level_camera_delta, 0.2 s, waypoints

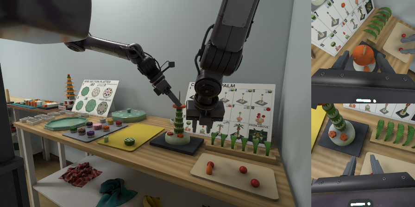R 161 193 561, 9 82 57, 99 0 -17, 36. L 96 126 725, 65 76 -1, -3 1 -100, 73. Base. Camera 1095, 0 18 98, 100 0 0

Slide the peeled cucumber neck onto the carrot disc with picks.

R500500500 L476487500 B500500500
